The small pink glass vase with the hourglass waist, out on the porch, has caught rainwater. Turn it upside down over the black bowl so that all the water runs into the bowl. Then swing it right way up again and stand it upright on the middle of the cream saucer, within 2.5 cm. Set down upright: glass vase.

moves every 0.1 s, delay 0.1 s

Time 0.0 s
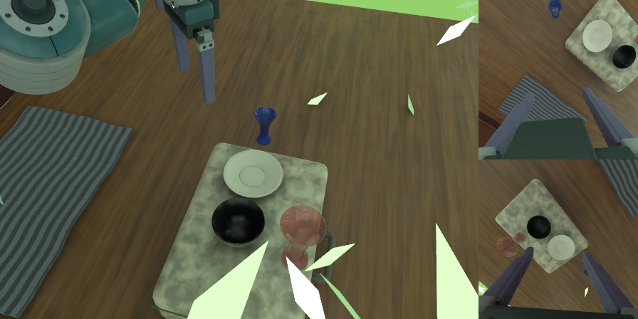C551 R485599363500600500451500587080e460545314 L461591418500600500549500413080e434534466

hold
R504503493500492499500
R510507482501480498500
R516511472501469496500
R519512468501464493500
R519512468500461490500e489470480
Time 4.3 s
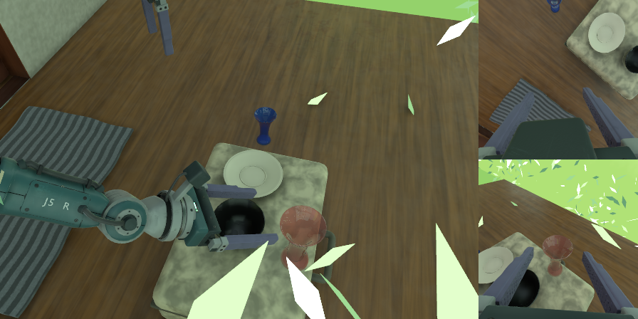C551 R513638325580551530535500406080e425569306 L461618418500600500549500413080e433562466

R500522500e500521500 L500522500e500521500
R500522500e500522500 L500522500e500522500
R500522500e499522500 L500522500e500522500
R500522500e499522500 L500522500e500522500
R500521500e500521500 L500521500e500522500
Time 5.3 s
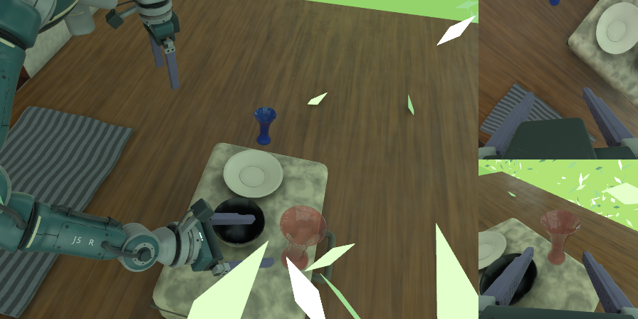C551 R513661325580551530535500406080e425592306 L461640418500600500549500413080e433584466

R500519500e499519499 L500519500e500520500
R500515499e498516497 L500515500e501518500
R500509499e498511498 L500509500e501512500
R500504500e499505499
hold
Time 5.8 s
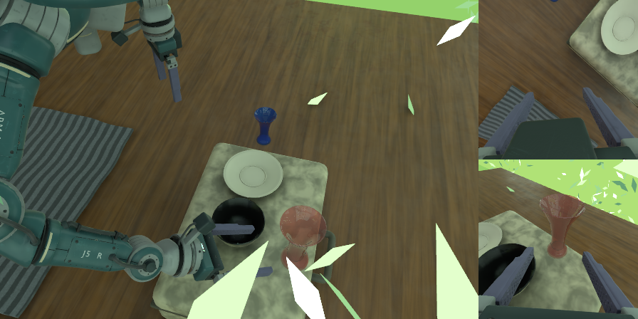C551 R513668324580551530535500406080e424599305 L461648418500600500549500413080e434592466

L500501500
hold
hold
R503503501 L500501500
R507505502
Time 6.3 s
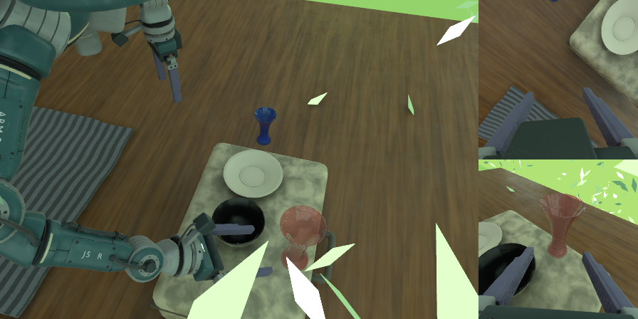C551 R513669325580551530535500406080e425599305 L461648418500600500549500413080e434592466

R514509505
R519514507
R525518509500501500500
R529520511
R531521512
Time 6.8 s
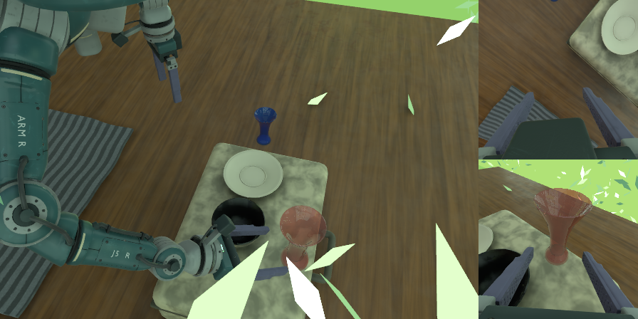C551 R524676328581551529534500406080e435607310 L461648418500600500549500413080e434592466

R531520511500500501493
R528517509
R524514508
R516511506499500500500
R509507504499500500493
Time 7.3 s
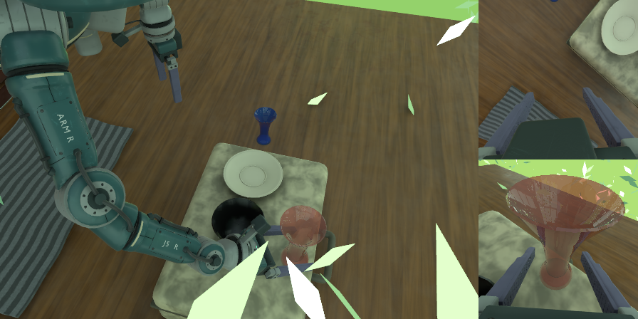C551 R537684333581551529534500406073e451613321 L461648418500600500549500413080e434592466

R503504501500500500493
R501501500500500500493
R500500500500501500493
R500500499500501500493
R500500500500500500493
